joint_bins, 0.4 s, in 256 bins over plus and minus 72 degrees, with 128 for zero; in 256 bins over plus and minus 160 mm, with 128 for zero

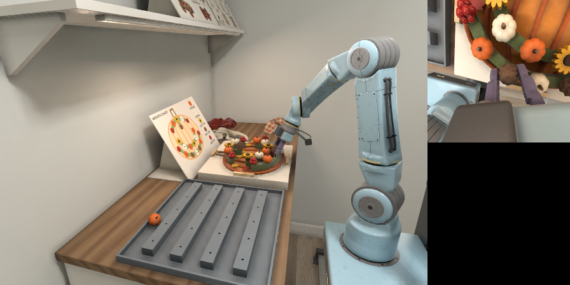R joints 28 6 -20 126 23 55 -112, 373 -214 962, 40 19 -90, 40 -91 -2, 29. Torso joints 408. Base. Camera 291 802 1363, 30 -89 -34, -95 -31 -4

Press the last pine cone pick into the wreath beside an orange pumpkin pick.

128 129 128 129 130 126 126 0 128 128 128 128
